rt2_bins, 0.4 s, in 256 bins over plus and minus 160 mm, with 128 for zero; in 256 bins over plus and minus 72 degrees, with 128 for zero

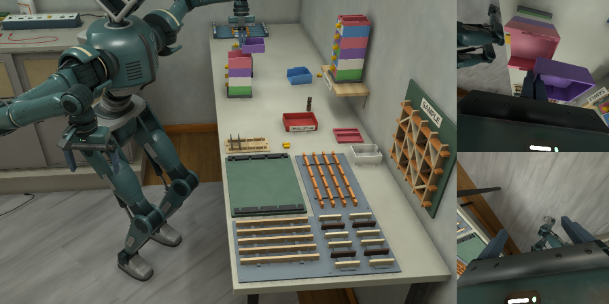R 344 -488 246, 0 0 -100, -90 -43 -1, 110. L 272 468 241, 18 -25 -95, 87 49 4, 2. Base. Camera 1127 -1093 960, -42 69 -59, 86 51 -1

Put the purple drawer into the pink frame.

0 128 128 128 128 128 128 0 80 123 125 130 128 131 255 128 128 128
